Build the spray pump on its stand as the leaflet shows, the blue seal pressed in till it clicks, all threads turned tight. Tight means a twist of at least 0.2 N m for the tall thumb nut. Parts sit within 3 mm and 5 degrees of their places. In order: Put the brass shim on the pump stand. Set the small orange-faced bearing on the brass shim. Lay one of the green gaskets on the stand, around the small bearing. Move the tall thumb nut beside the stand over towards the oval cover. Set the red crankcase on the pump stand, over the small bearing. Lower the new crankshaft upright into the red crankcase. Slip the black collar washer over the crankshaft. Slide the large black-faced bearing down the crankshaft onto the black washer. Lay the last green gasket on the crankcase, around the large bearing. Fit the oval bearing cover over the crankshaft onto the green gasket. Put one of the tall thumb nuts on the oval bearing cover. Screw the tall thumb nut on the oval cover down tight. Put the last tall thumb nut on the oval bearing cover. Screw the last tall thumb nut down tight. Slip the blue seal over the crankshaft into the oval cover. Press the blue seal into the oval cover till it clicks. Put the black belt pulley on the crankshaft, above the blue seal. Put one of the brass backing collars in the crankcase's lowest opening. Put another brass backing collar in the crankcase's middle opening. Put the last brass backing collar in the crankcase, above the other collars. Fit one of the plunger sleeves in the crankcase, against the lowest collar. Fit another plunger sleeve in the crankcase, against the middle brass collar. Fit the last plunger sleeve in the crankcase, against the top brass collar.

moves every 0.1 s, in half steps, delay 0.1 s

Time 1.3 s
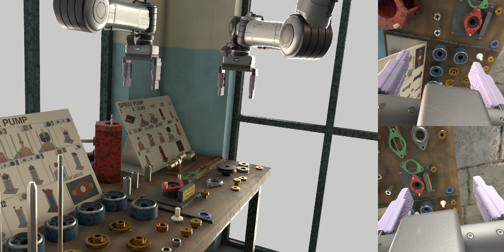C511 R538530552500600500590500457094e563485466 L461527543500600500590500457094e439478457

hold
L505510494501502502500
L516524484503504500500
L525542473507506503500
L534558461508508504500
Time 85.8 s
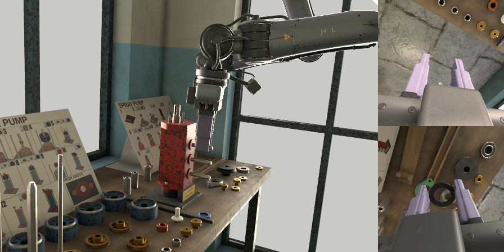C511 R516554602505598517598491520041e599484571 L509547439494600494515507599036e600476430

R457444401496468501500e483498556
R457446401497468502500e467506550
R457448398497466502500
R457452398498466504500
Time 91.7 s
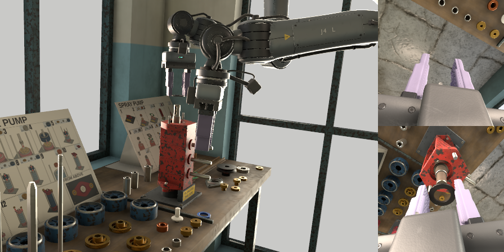C511 R490531537502600498594499533041e571493573 L509547439494600493515507599036e600476430

R500502500
hold
hold
R500518500
R502534499
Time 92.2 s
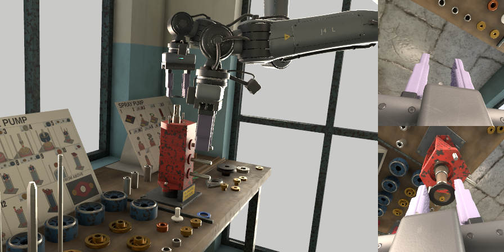C511 R490532537502600497594499533041e571493573 L509547439494600493515507599036e600476430

R502532499500502500500
R500524500
R498526501
R500534500
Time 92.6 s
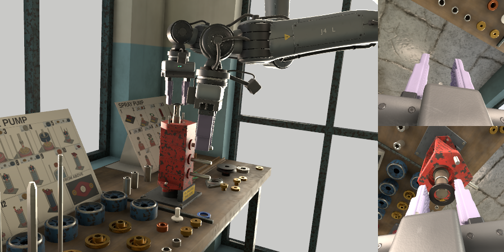C511 R490538537502600498595499532041e573493572 L509547439494600493515507599036e600476430

R500532500
R500524500
R500512500
hold
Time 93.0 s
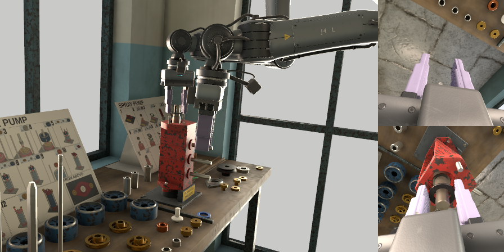C511 R490545537502600498595499532041e574493571 L509547439494600493515507599036e600476430

hold
R499508498
R499518498499498498500
R500522500
